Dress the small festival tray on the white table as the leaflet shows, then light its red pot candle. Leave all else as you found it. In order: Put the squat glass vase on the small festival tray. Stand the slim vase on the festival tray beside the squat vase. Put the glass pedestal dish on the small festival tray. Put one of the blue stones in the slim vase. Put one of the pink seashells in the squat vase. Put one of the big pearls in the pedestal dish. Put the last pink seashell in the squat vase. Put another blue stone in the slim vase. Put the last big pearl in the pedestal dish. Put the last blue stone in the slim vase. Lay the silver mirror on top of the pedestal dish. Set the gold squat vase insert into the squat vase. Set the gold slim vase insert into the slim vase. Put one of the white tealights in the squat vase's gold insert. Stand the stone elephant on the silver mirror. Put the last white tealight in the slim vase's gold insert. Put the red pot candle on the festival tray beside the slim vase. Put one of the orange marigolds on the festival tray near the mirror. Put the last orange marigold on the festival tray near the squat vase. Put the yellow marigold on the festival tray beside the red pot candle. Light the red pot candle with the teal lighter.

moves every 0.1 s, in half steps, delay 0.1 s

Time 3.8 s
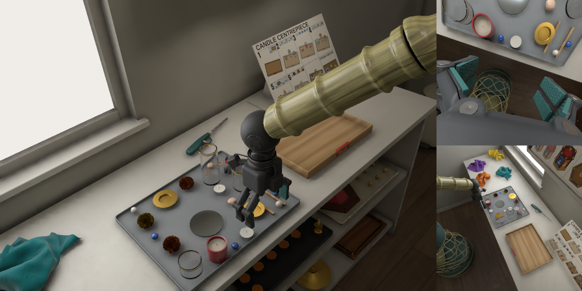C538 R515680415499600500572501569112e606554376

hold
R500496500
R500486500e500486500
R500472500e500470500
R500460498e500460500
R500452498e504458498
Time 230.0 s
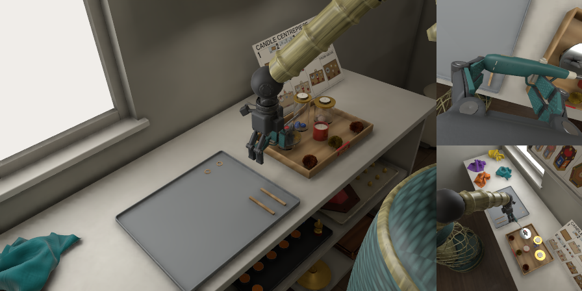C538 R529689480499600500572500569093e616547460

R603512470500504498500e567480479
R603514474500506498500e565482479
R605516478500506498500
R605518483500506498500
R606522489
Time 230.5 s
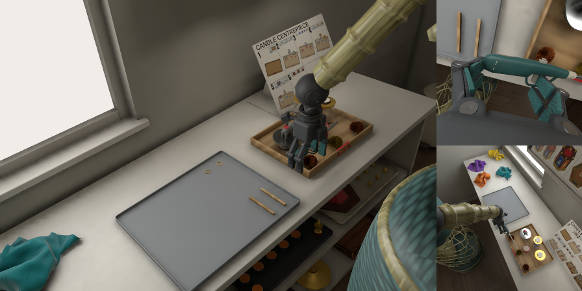C538 R558693473499600500576500565093e634543455

R604524494500504498500e563498485
R604526498500506498500e564502487
R604530502500506498500e555502486
R602532504500504498500e550504488
R598538508502504498500e542508492
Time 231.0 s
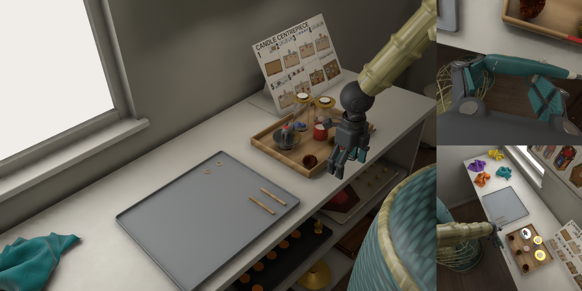C538 R589702472499600499579501562093e652544451

R593544512502504498500
R575550511500504498500
R554554510e483518529
R528558507e458520540
R506558506e440524547
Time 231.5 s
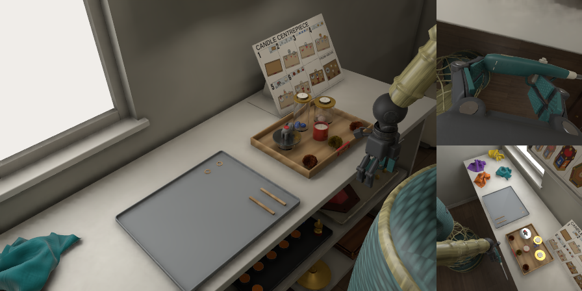C538 R607716474500600499580501560093e654549456

R494550508e440526545
R486540511e455524536
R483522517e477520523
R483506521e497512512
R485498517e506506506
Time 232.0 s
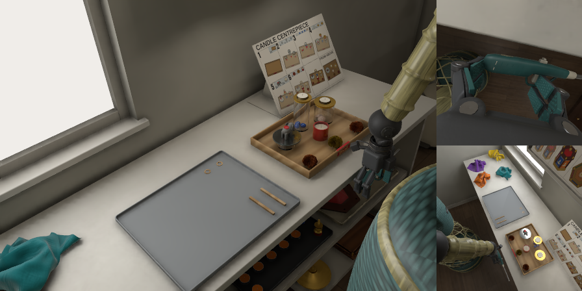C538 R604726478500600500580500560093e645555465

R489498513e502504504
R492498508e500502502
hold
hold
R490498506
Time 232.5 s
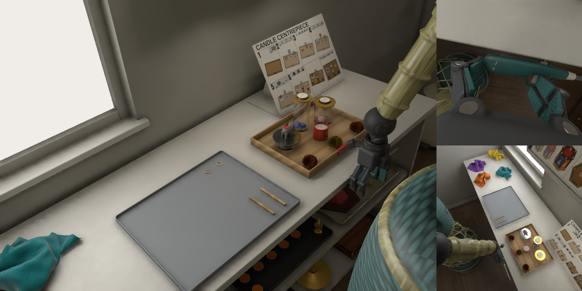C538 R603726479500600499581500559093e645556466

R486498505
R482498501
R480498497502494502490
Re492500500
R488498503
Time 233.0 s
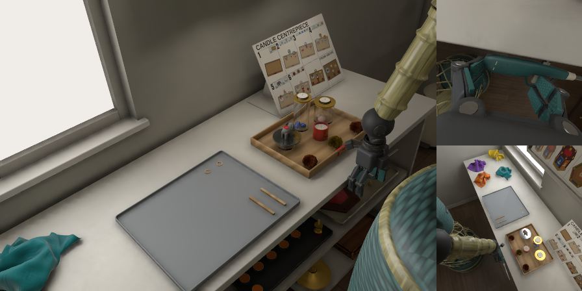C538 R601726478501600499582500557092e641555466

hold
R490498502
R496498496
R503496488
R509494482e502490490
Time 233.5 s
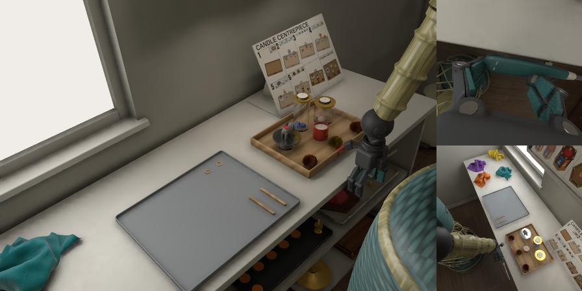C538 R601725477500600500581500559091e640554465

R513494481e500490492
R509498488e498494496
R504500496
hold
hold
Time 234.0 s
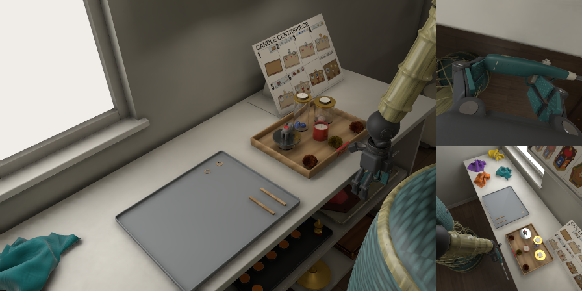C538 R603725474500600500580500560091e640553464

R500482498
R500464500
R498450500e555478464
R494446502498500500500e566484463
R475446513492500498500e581506477
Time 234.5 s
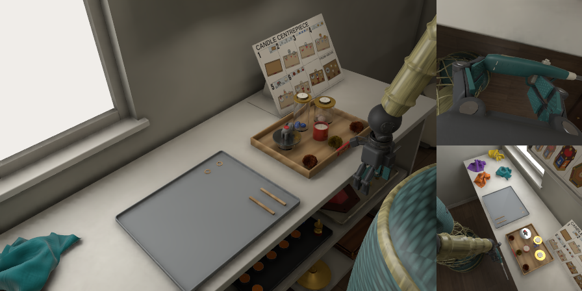C538 R603717474500600500580500560091e651548457

R451446522484498501500
R435442531476498501500
R425436535472498503500e551554528
R419436535472496503500e528554537
R419438535472496503504e504548540
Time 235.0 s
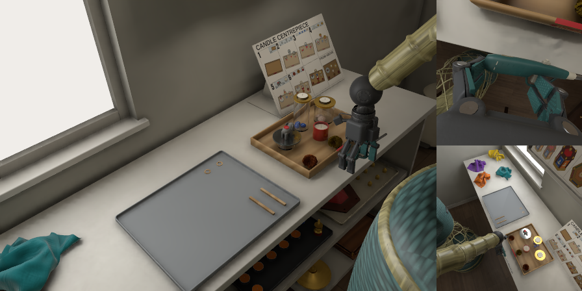C538 R585698482499598479579514560090e667559460

R420438537472498503500e484542541
R418438538472498503500
R418440538472498505500
R418440538472498505500
R418442538470498505500e438530543
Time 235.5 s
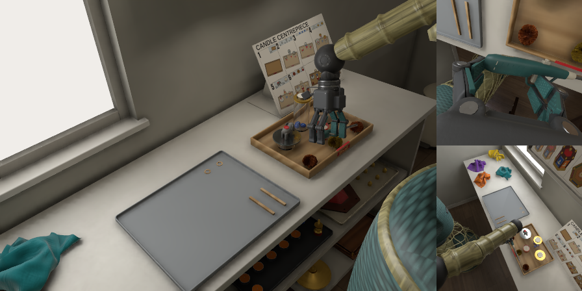C538 R566683492496590457577530556091e656567471

R416444538470496503500e430530543
R419450535472496503500
R427460533476498503500
R445476522482500503500
R467494513488500503500
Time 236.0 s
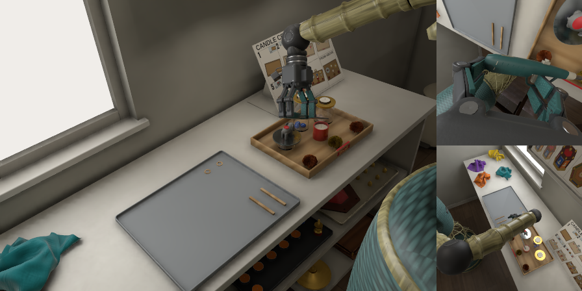C538 R544669502495576435574547549091e638573480

R484502507
hold
hold
hold
R500504498500500500490
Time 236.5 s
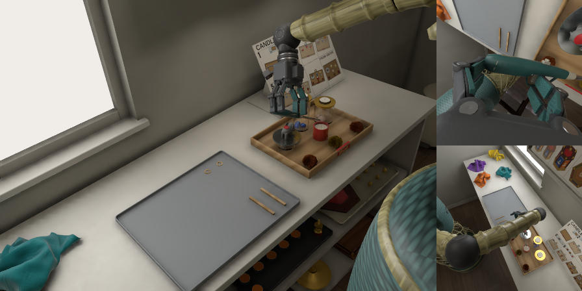C538 R542669503495574433573548548091e636575481

R500508498
R500514498
R502518496500500500490
R502516496500500500490
R500512498500500500490
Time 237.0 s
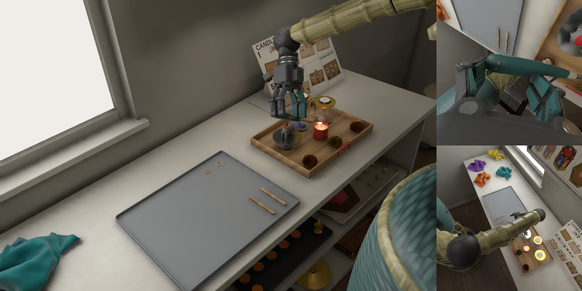C538 R542673502495574433573549547086e635576482

R500510498
R498508498
R500504500
hold
hold
